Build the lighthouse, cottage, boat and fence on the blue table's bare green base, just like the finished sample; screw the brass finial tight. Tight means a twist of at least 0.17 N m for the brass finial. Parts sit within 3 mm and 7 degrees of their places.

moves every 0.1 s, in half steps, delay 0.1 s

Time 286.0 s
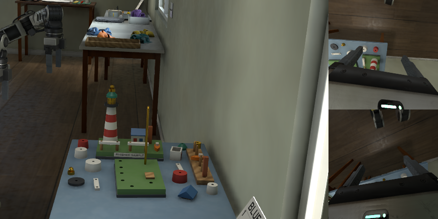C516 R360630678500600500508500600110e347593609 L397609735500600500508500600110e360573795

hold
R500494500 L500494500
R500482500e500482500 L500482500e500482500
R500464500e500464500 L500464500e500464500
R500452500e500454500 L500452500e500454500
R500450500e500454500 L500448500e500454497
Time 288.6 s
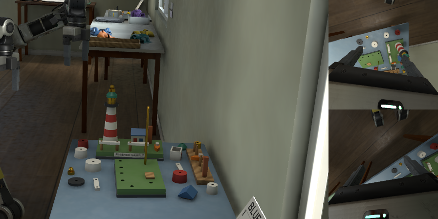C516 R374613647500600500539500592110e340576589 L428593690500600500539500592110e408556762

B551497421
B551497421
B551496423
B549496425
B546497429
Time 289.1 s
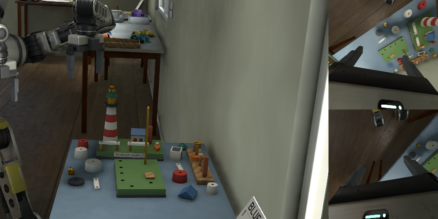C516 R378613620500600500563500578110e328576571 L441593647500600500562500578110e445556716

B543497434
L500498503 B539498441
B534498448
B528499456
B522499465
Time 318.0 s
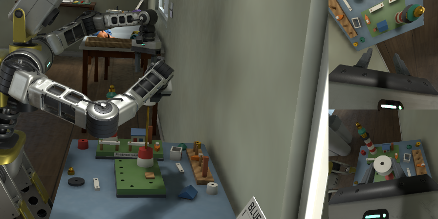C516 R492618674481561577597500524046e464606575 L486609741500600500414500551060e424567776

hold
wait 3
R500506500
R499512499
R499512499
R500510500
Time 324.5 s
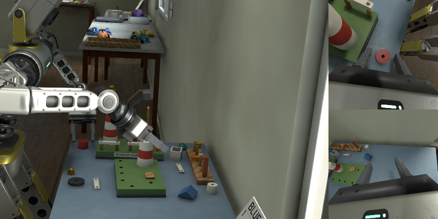C516 R504623577570564532542500409064e401583529 L429679723515579440403500476064e373590787

L499522501
L500506500
hold
hold
L500500500500500500460
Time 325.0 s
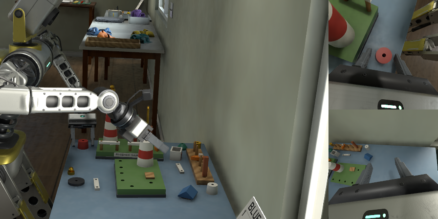C516 R504623577570564532542500409064e401583529 L429682723515579440403500476064e377591788

L500500500500500500460
L500500500500500500460
L500500500500500500490
L500496500500500500490
L500478500500502500490
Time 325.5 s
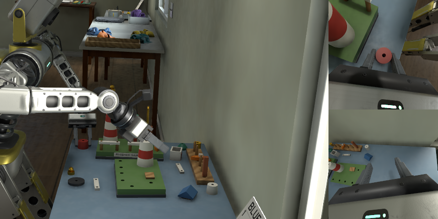C516 R504623577570564532542500409064e401583529 L428682723515579440403500476042e377591788

L500456500500504500500
L500432500499506501500
L503414503499510501500
L504402504500512500500
L507396507499512499500
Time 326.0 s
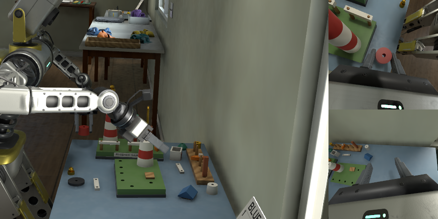C516 R504623577570564532542500409064e401583529 L429668723511579440402500481042e367589785

L510396510497510500500
L513396510499510501500
L514394508500512500500
L514394505500510500500
L514398486499510501500
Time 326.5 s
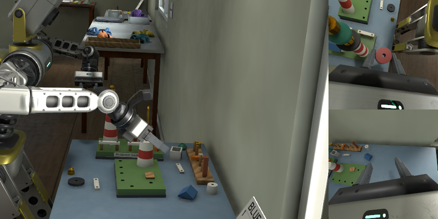C516 R504623577570564532542500409064e401583529 L432637726505579439400501492042e361588783

L516404463497510500500
L524420440497508500500
L532436423499508501500
L546452414499508501500
L558462417497506500500
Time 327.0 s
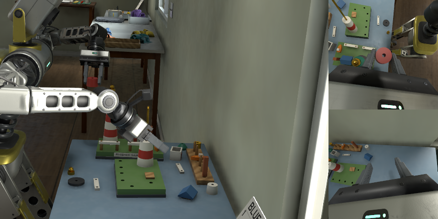C516 R504623577570564532542500409064e401583529 L438615712500579439400500500042e379588788

L566470419499504499500e633480489
L573478423499504499500e631476473
L580486427499504499500e621478463
L585492432499504499500e609480455
L588498437
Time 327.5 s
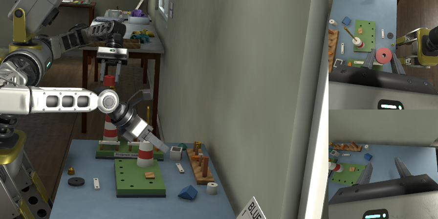C516 R504624576570564532542500409064e401583529 L458608691496579439400500505042e415582783

L591502440499502499500
L594510446
L595518450
L590526456
L580534463501500499500
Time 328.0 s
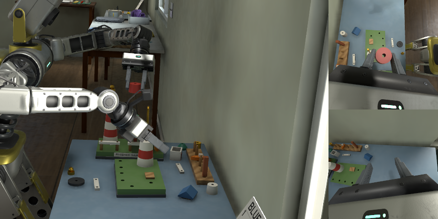C516 R504623577570564532542500409064e401583529 L482610675495579438400500507042e439581767

L556538476
L531538491
L514524500499500499500
hold
hold
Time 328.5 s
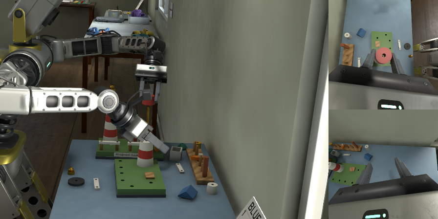C516 R504623577570564532542500409064e401583529 L492618671495579438400500508042e447584758

L500500500
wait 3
L500506500
L500512500
L499514501
L499512501
L500512500
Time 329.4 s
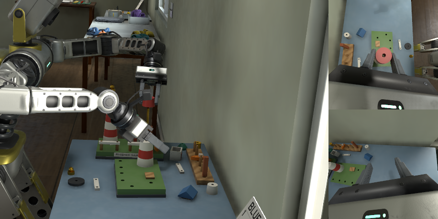C516 R504623576570564532542500409064e401583529 L492620671495579438400500508042e447585758

L500512500
hold
hold
hold
L500516500
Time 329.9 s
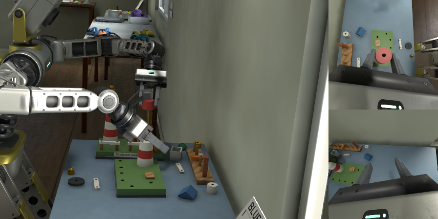C516 R504623576570564532542500409064e401583529 L492622671495579438400500508042e447586759

L500536500e500508500
L500560500
L500576500
L500584500
L500584500
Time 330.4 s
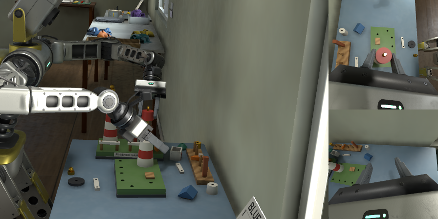C516 R504623576570564532542500409064e401583529 L492632671495579438400500508042e447591759

L500570500
L500552500
L500536500501500499500
L500524500
L501512501
